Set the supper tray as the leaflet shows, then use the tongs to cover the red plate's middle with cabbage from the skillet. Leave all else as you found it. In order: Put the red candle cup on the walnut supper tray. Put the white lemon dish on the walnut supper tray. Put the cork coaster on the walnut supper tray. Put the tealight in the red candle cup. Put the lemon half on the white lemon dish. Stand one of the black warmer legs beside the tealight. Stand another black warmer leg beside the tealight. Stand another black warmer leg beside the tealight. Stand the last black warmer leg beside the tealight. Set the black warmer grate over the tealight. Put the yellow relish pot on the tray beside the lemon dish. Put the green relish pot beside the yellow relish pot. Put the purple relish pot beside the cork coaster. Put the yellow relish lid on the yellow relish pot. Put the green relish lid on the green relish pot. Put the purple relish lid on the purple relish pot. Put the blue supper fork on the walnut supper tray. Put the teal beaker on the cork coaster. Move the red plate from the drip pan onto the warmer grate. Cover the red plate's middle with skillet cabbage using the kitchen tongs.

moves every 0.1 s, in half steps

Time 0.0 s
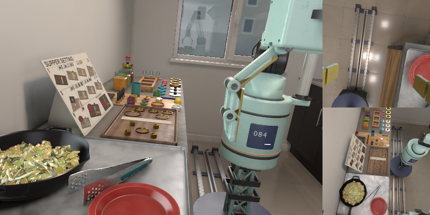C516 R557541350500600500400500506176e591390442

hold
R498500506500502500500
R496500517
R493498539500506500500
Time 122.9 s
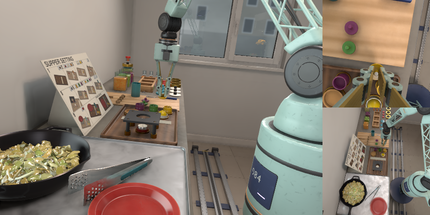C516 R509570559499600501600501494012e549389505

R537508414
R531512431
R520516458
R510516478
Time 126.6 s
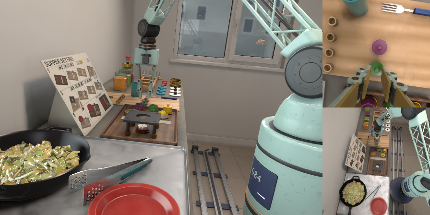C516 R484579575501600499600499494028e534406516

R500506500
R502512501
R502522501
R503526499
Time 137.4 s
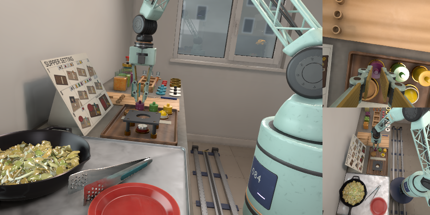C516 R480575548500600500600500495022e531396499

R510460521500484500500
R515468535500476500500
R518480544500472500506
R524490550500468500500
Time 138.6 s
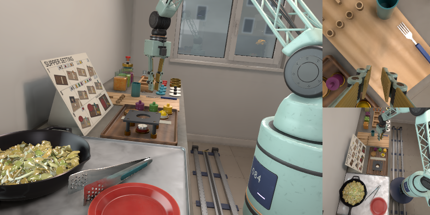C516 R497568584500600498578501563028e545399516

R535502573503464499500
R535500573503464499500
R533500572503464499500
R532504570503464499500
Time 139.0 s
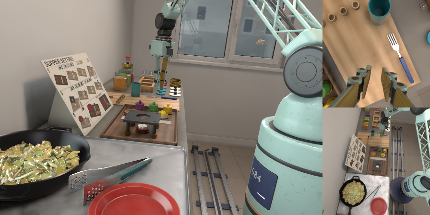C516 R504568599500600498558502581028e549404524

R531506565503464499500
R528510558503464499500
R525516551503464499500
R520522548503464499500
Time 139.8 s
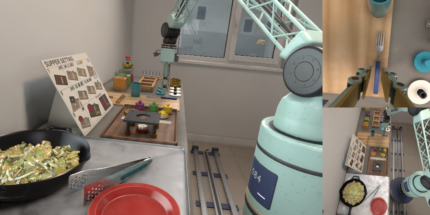C516 R512579618500600499510501599028e553417539

R504526505502486501500
R502512501
hold
hold
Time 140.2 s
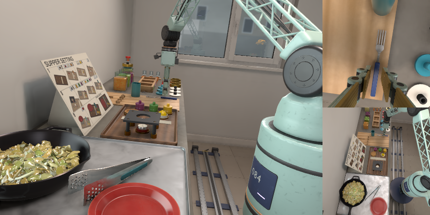C516 R513582619500600499506501600028e552419540

hold
R500510500
R503520499
R503528499
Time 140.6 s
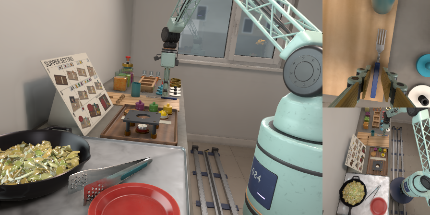C516 R513585618500600499507501600028e552420541

R502524501
R499514502
hold
hold
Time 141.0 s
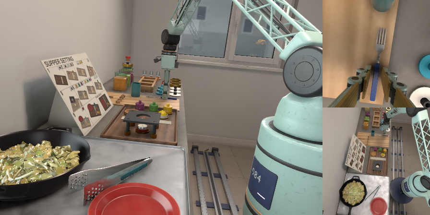C516 R513587619500600499507501600028e552422542

R500500500500500500481
hold
hold
hold
hold
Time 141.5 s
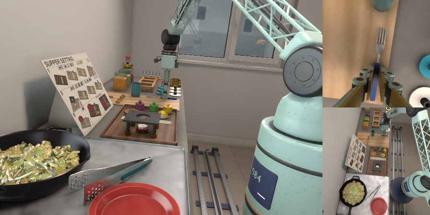C516 R513587619500600499507501600013e552422542

hold
R500494500
R500484500500500500495
R499466494
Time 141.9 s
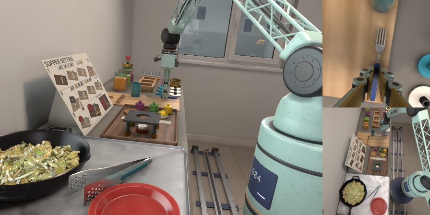C516 R513585619500600499507501600013e552421542

R497448486
R495436465
R491436435
R485452412
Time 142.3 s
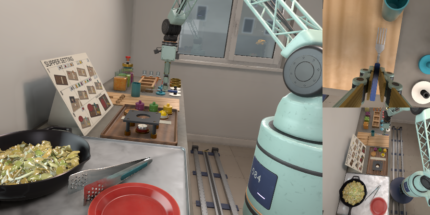C516 R512572609499600501507499600013e553410533

R482470400
R482488395
R482496393
R482500393
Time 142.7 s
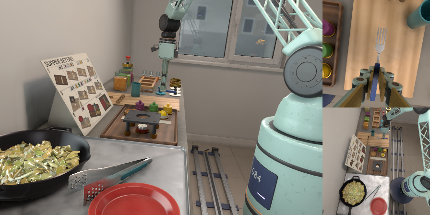C516 R508569587500600501507499600013e551399520

R482500393
R482500393
R482500393
R482502393
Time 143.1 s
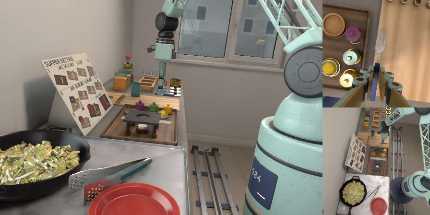C516 R504569564500600501507499600013e548391508

R482500393
R482500393
R480500391
R480502391
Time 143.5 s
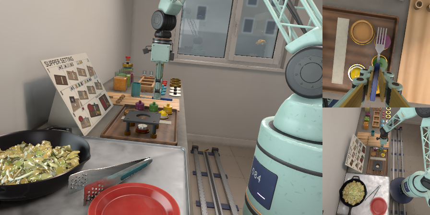C516 R500569541500600501507499600013e544386496

R483502391
R482512395
R483524398
R484542414
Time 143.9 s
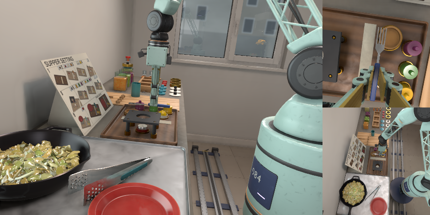C516 R497573519500600501507499600013e539383485

R489554439
R493554468
R496542488
R499524497
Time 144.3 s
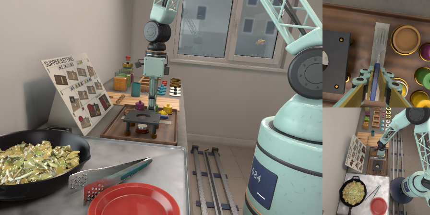C516 R496583512500600499507501600013e531388485

hold
hold
R500500500
hold
R500504500
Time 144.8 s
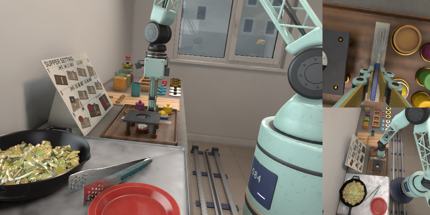C516 R496583512500600499507501600013e530389486

R500510500
R500516500
R500518500
R500514500
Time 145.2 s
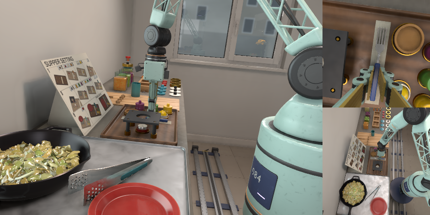C516 R496586512500600499507501600013e528391488

hold
R500504500500500500511
hold
hold
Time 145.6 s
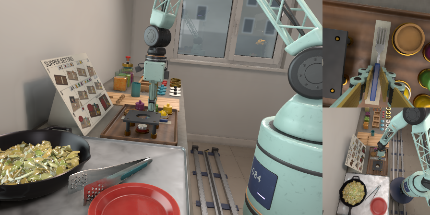C516 R496587512500600499507501600024e528391488

hold
R500494500
R500484500
R500464500
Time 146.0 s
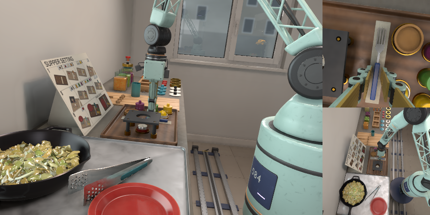C516 R496585512500600499507501600024e529390487

R498442503
R497422515
R492410533
R486418556500500500540
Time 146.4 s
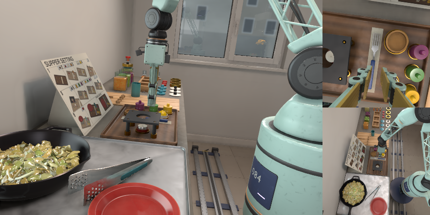C516 R495567517499600500507500600024e539381481

R479436580500500500540
R475462599499500497540
R472484607499500497540
R471498609501500498534
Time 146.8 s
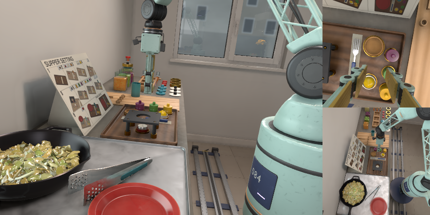C516 R489560537501600498507502600057e543382487

R473502610
R472502612
R472504612
R472504612
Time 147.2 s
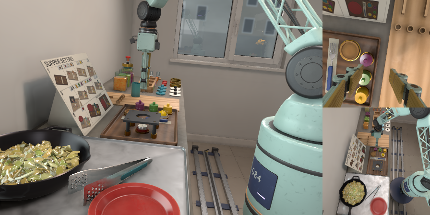C516 R483560560501600498506502600069e539391500

R472504612
R471504609
R470502610
R472504612505500503500
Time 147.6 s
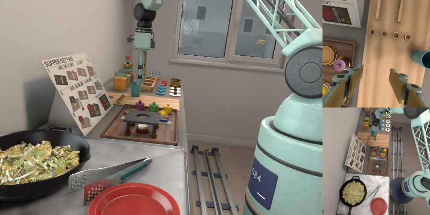C516 R477560584501600498506502600069e536402512

R472504612
R472504612
R470508610
R474512601
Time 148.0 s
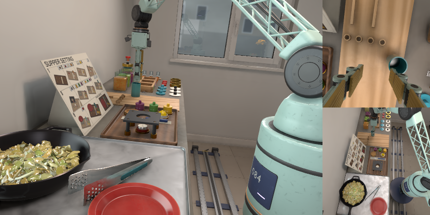C516 R471560606501600498506502600069e533415525

R477514589
R482518568
R489520541
R495518518
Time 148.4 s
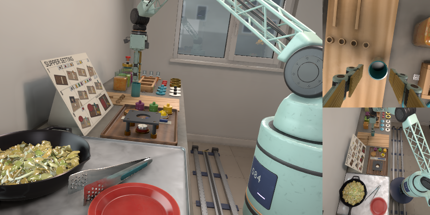C516 R468564618501600498506502600069e530428534

R498508506
hold
R500500500
hold
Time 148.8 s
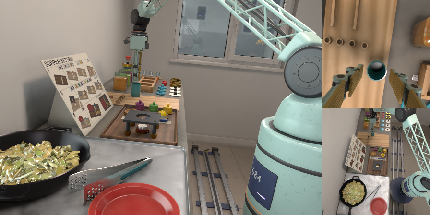C516 R468564619500600500506500600069e530428534

hold
R499508502
R501518503
R501532503
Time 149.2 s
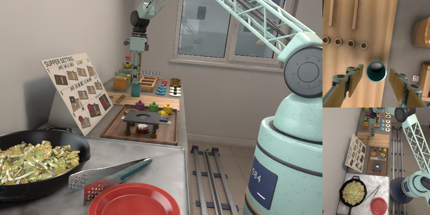C516 R468567619500600500506500600069e530428534

R502538501
R500534500
R500526500
hold
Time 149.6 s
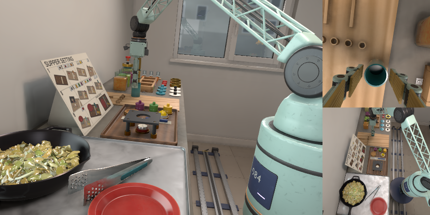C516 R468573619500600500506500600069e529432536

R500504500
hold
R501500498500500500480
hold
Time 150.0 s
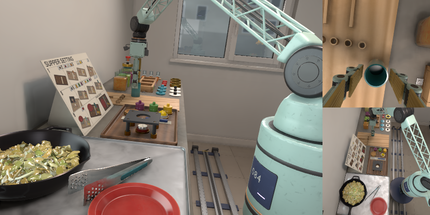C516 R468573619500600500506500600069e529432536

hold
hold
hold
hold
R499498502
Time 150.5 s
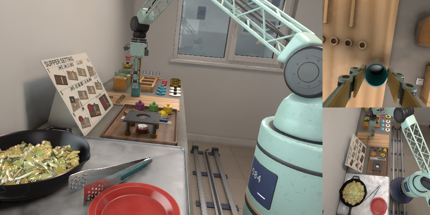C516 R468573619500600500506500600055e529432536

R500488500500500500494
R499474497
R501450491500502500500
R501432481500504500500
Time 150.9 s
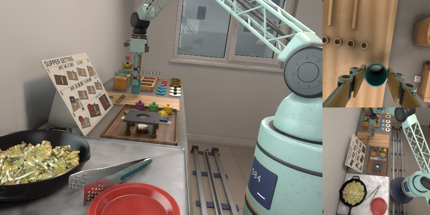C516 R468566618500600500507500600055e530429534

R501424452500506500500
R505430423498508499500
R505454401499508497500
R505474391497506498500
